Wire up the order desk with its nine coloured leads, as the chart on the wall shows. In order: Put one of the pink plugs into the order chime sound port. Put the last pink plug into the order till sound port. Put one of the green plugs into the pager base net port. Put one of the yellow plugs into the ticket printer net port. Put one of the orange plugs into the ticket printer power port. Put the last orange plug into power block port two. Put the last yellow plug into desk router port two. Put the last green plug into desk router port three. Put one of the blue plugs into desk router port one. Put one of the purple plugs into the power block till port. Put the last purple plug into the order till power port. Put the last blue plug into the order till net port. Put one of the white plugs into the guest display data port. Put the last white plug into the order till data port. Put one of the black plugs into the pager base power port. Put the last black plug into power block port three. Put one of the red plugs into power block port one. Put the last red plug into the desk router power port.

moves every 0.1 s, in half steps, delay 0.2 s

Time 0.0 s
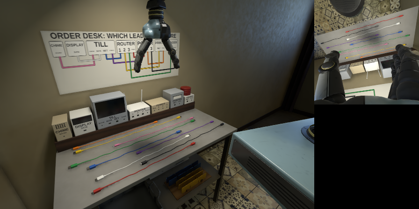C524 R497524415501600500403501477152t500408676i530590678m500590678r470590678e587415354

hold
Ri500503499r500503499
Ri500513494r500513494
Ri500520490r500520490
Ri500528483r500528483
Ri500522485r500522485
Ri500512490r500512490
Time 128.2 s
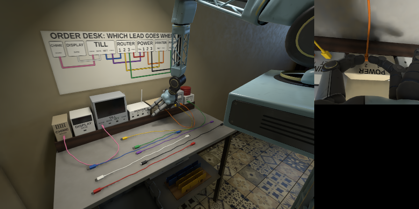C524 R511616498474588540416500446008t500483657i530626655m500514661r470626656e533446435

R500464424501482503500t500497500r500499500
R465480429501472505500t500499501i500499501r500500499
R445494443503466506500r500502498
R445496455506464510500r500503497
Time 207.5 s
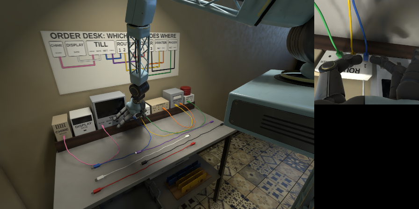C524 R457617466477588542416505445018t500477657i530625657m500518660r470627655e492451393

R515500478
R512498479t500501500m500501500r500504497
R507500488r500503497
R502500497
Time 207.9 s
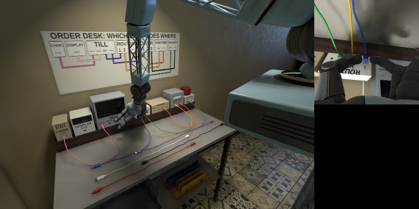C524 R459617463477588542416505445018t500476658i530625657m500518660r470622659e491450392

Rt500501500
hold
Rt500502500m500498500
R500502500t500505500m500495500
R500506500
R499506502500502500500t500504500m500496500
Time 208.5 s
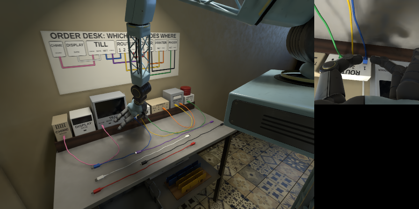C524 R460617462477588542416505445017t500478658i530625657m500518660r470625656e491450391

R499506502t500504500
Rt500502499i500498502m500495498r500498502
Rt500499500i500501500m500499500r500500501
Rt500500499m500499500
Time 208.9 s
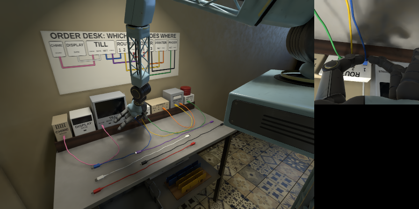C524 R460618462478588542416505446007t500483658i530625657m500514660r470625656e490451390

Rt500504498i500497503m500494497r500496503
Rt500501501i500499500m500501501r500499500
Rt500501501m500502501r500502498
Ri500503497r500505496
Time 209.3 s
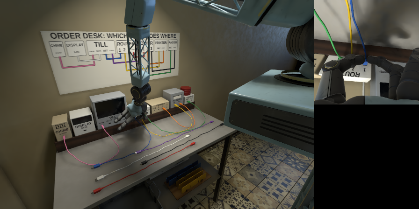C524 R460618462478588542416505446002t500485657i530623658m500510658r470621660e490451390

R498500503498498499500i500503497
R495498509i500503497r500504496
R496498511i500503497r500502498
R494498510i500503497
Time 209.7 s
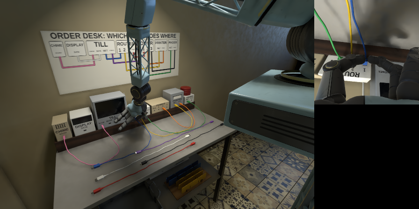C524 R459618462478588542416505445005t500484658i530620661m500513660r470623658e491451391

R490498513i500503497
R489500515
R488500516i500503497
R487498518t500499502i500503497
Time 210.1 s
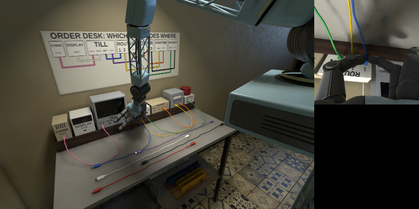C524 R459618463478588541416505446004t500485656i530618663m500513660r470625657e491451392

hold
Rt500498503i500505496
hold
Rt500497504
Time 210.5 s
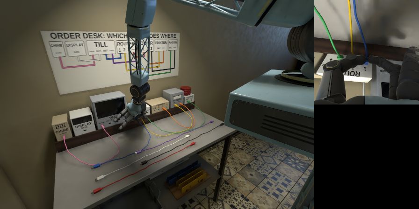C524 R459618464478588541416505446003t500486656i530616665m500513660r470625657e491451393

Rt500495504i500505496m500503500
R492500509t500490504i500504496m500506500
R493500508t500488504
R497500505t500488504i500504496
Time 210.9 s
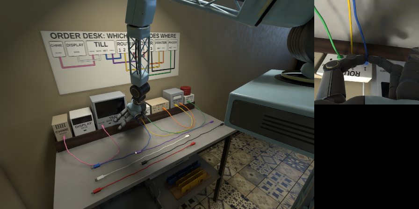C524 R459618464478588541416505446005t500486656i530621660m500514660r470625657e491451393

R501498503t500489504
R506490497t500490504
R513480482t500498501
R530464455t500502499e514454480
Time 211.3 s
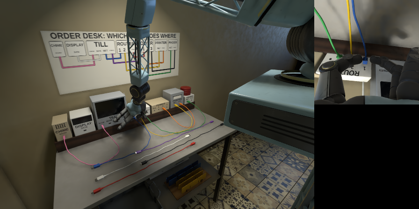C524 R458618464478588542416505446019t500476659i530621660m500519660r470625657e491451392

R554456438500502500500t500505498
R579466458500510500500
R599482488499520502500t500503499i500505496
R609494511497530501500
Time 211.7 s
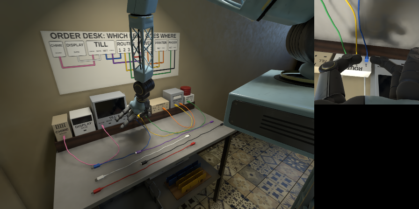C524 R467610455478588542416504447019t500476659i530621660m500519660r470625657e493442388

R611496520497534501500i500503497
R605498521499536502500
R600500523499538502500
R594500524499540502500
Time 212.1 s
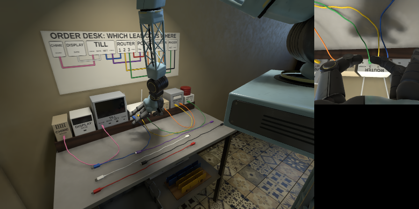C524 R490609457486588545406502466017t500478658i530625657m500519660r470625657e498437391

R588500523500540500500
R587500522500538500500
R584500523501538503500
R584502523501538503500e513504526
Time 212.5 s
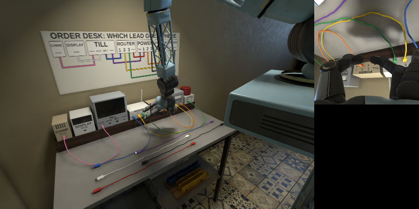C524 R509609461498588547400500494017t500478658i530625657m500519660r470625657e501437395

R582502522502538501500e511506525
R579502522500538500500e509508524
R578502524500538500500e509508524
R580502525502538501500e511510525
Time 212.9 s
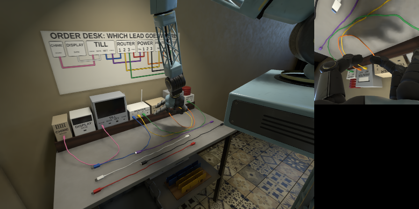C524 R527609466509588547402498522017t500478658i530625657m500519660r470625657e504438401

R583502524502538501500e513512526
R585502525501540503500e515514530
R586504526501538503500e516514532
R593506528502538501500e519518539
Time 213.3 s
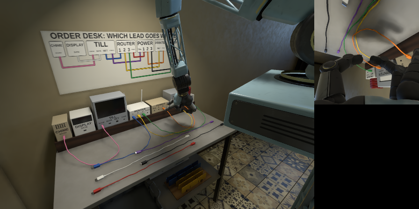C524 R545609471521588543413497549017t500478658i530625657m500519660r470625657e507440408

R596508530503538499500e524522543
R600510530502536501500e531524550
R606512533502534501500e540524555
R607518531502530501500
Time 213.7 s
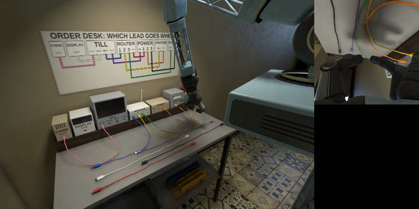C524 R565611477531588537430495571017t500478658i530625657m500519660r470625657e512443416

R602524531502524501500
R594532526500514500500
R578540521
R552540514
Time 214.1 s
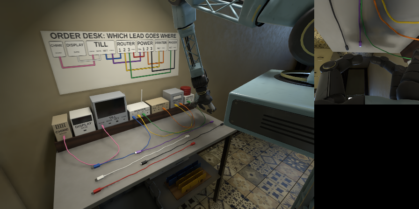C524 R587615483537588530446494584017t500478658i530625657m500519660r470625657e523448429

R528536507
R510522503
hold
hold
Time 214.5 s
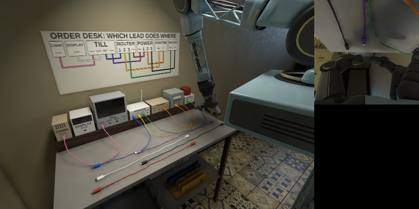C524 R597623486537588530447494584017t500478658i530625657m500519660r470625657e534455440

hold
R499512495
R496526491501500498500
R497536489
R494538490
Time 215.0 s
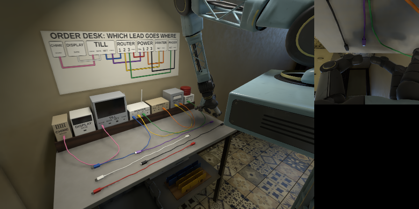C524 R597625486537588530446494584017t500478658i530625656m500519660r470625657e534457441

R498540492
R498540496
R499536497
R500528500e507524511
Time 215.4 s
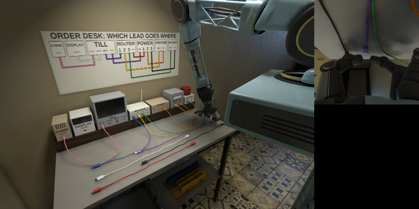C524 R596633484538587530446494584017t500478658i530625657m500519660r470625657e532465443

R500520500e507516508
R500512500e504510505
Re505506503
R501502498
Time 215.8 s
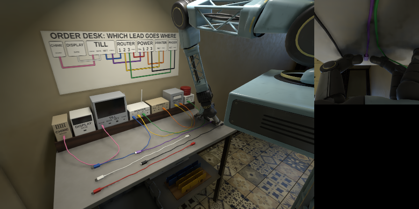C524 R596639484538587531446494584017t500478658i530625657m500519660r470625657e533470445

hold
Ri500499501
R500500500t500501500m500498500
Rt500504500i500499501m500495500
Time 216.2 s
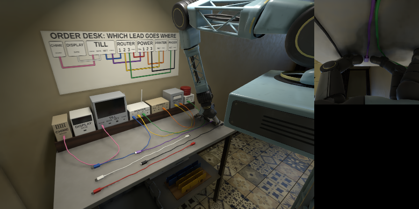C524 R596640483538587531446494584017t500479658i530625656m500519660r470625657e533471445

R500498500501502498500t500505500
Rm500495500
R500498500t500504500m500495500
Rt500503500m500495500
Rt500502498i500499501m500495497r500499501
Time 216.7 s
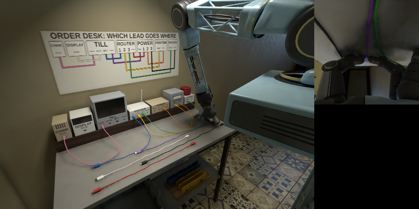C524 R596639483539587531447494585008t500483658i530625657m500514660r470625657e532471444

Rt500503498i500496503m500494497r500496503
Ri500495504r500495504
Rt500504498i500495505m500494497r500495504
Ri500495505m500493497r500495504
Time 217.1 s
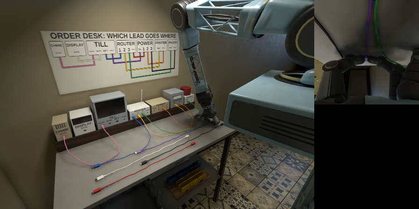C524 R596639483539587531447494585006t500483658i530624658m500512660r470624658e532471444

Rt500505498i500493505m500492496r500495504
Rt500505497i500496503
Rt500506497m500491495r500497503
hold
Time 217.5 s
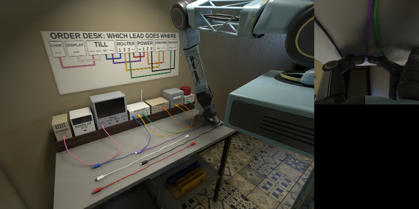C524 R596639483538587531447493585006t500483658i530621660m500512660r470617663e532471444

Rt500507496i500499501m500489494r500496502
Ri500498501m500488494r500501499
Rt500508496m500488493r500501499
Ri500497502m500487493r500498501
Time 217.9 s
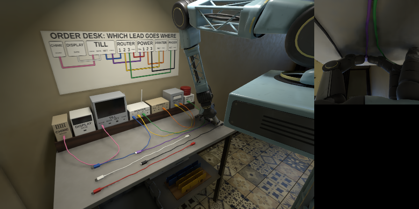C524 R596639484538587532447492584005t500483658i530619662m500512660r470614666e533470445

Rt500509495m500486492
hold
Rt500510494i500498502m500484491r500497502
hold
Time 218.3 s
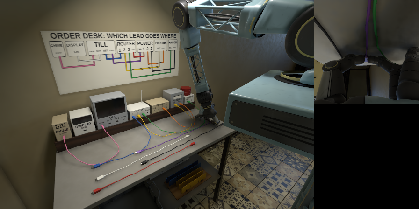C524 R596639484538587532447492584005t500483658i530618663m500512660r470612667e534470445

Rt500511494i500497502m500483490r500497502
hold
Rt500512493i500495504m500482489r500497502
Ri500492506m500481488r500497502
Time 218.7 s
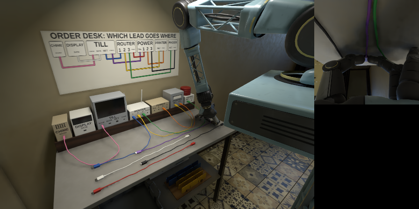C524 R596639484538587531447492585005t500483658i530619662m500512660r470609669e533470445

hold
Rt500513492i500494505m500479487r500497501
Rt500514492i500493505r500497501
Rt500514491m500478486r500498501
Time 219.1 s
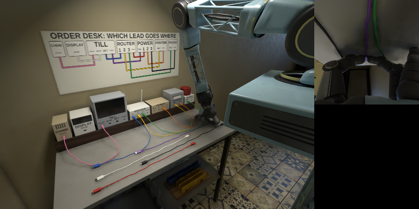C524 R596639484538587531447493585005t500484659i530619662m500512660r470606671e533470445

hold
Rt500515491i500492506m500476485r500498501
hold
Rt500516490m500475484r500497502
Rt500517489m500474482
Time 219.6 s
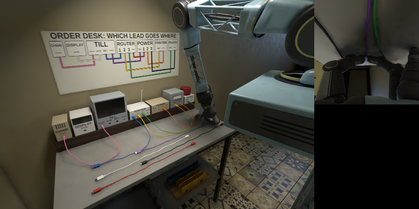C524 R596639484538587531447492585005t500484659i530618663m500512661r470602672e533470445

Rt500518489r500497502
Rm500473481
hold
Rt500519488m500472480r500497501
Rt500519487m500471479
hold
Rt500520487r500498501
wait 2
Ri500510491r500515492
Ri500514487r500517491
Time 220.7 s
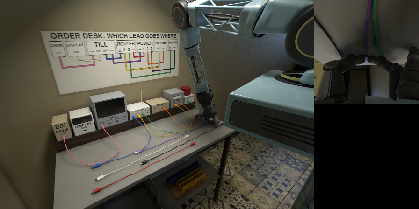C524 R596639484538587531447492585005t500484659i530618663m500512661r470595676e533470445

Ri500514487m500470478r500516490
Rt500519487i500506494r500516489
R502504501i500498502r500515488
Ri500496504r500512490
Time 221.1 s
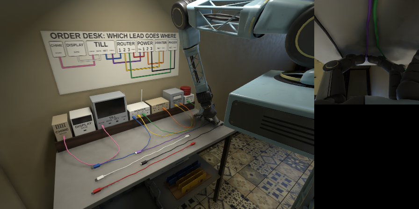C524 R596639483539587531447493585005t500484659i530630651m500512661r470612667e532470444

Ri500496504
Rr500506495
hold
hold
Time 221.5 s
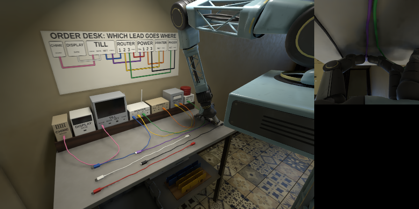C524 R596639483539587531447494585005t500484659i530625657m500512661r470622659e532471444

hold
R508484491
R513458482
R516428479500498500500
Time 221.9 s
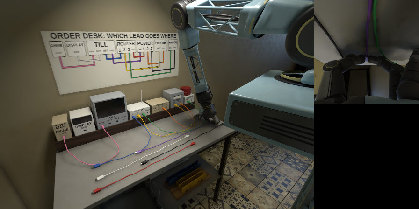C524 R596639483539587530447494585005t500484659i530625657m500512661r470627654e532471444

R515410478500496500500
R507400483500486500500
R493400489498474499500
R467416490498468499500e519406463
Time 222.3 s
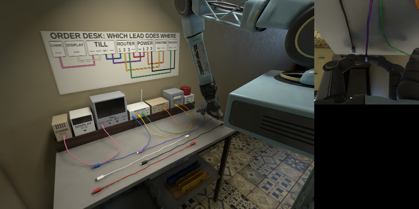C524 R599623479538587532445493583005t500484659i530625657m500512661r470628654e535457442

R441436487498466499500e501426459
R427456486498464499500
R424472484498464499500
R426482485498464499500
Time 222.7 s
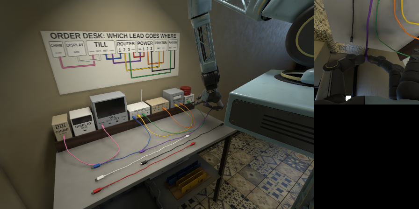C524 R590606476529587539426494567005t500484659i530625657m500512661r470628654e540437434

R429486487500464500500
R429490487500464500500
R432494486498464499500
R431494488500464500500
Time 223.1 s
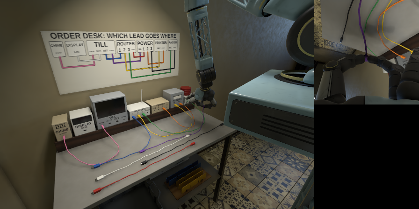C524 R574602474519587545411495545005t500484659i530625657m500512661r470628654e536431427

R434496487500464500500
R435498488499464502500
R434498487497464501500
R433500489500462500500
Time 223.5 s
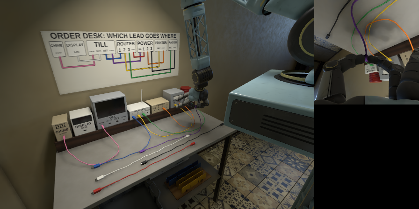C524 R559601471507587548402496520005t500484659i530625657m500512661r470628654e532429423

R431500488500462500500
R430502490500464500500e498498496
R428504493500464500500
R425508494500464500500
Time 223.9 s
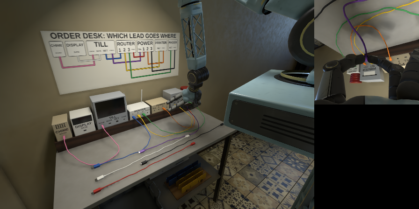C524 R544601468494588548400497493005t500484659i530625657m500512661r470628654e530428421

R420510495500464500500
R414514501500464500500
R412520509498464499500
R409530517498466499500
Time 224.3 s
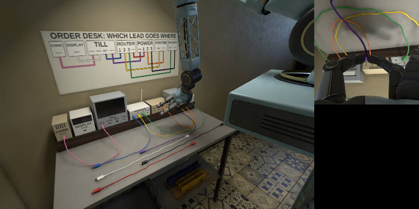C524 R528603467482588544406498467005t500484659i530625657m500512661r470628654e528428419

R410538524499472502500
R422544531499484502500
R440546537
R461540533
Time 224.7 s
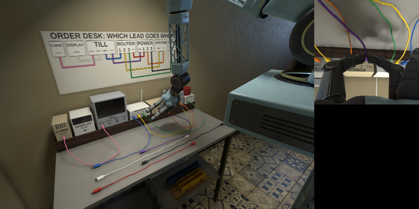C524 R508610472473588539416498446005t500484659i530625657m500512661r470628654e524435421

R476530526502500501500
R489516515
hold
hold
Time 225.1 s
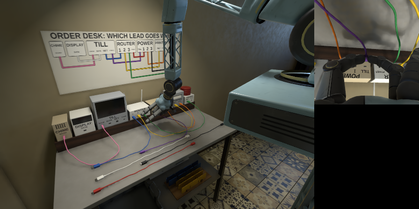C524 R501618478473588539416498446005t500484659i530625657m500512661r470628654e520444424

hold
R497496510
R490492517
R485490526e518494513
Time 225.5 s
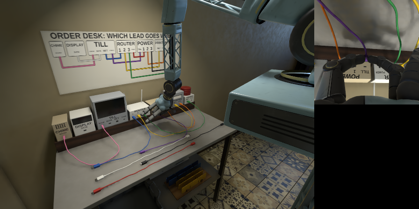C524 R500618478473588539416498446005t500484659i530625657m500512661r470628654e520445424

R484490528e520496514
R485494526499500502500e515500511
R488496521e508502507
R493498512e504502505
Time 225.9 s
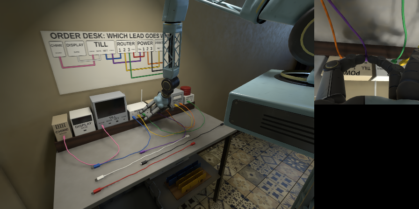C524 R497616484473588539416498446005t500484659i530625657m500512661r470628654e522444426

R496498507e502502504
R498500503e501502503
R498500503e498500499
R498500503e500502500
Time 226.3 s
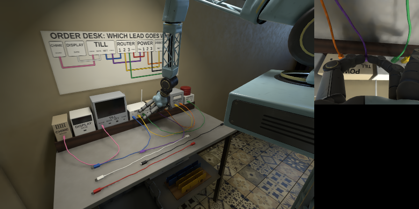C524 R496616486472588539416498446005t500484659i530625657m500512661r470628654e523444427

Re502500501
hold
hold
hold
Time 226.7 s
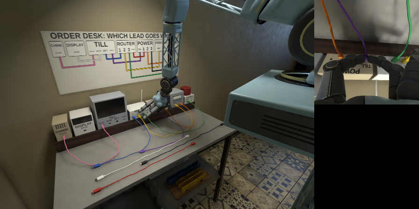C524 R496616486472588539416497446005t500484659i530625657m500512661r470628654e523445427

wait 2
R499498502
hold
R499500502
R501504503
R501502503
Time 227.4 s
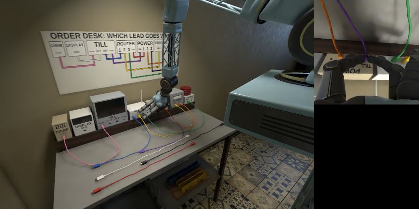C524 R496616486472588539416498446005t500484659i530625657m500512661r470628654e524444427

R498498503
hold
hold
R499500502
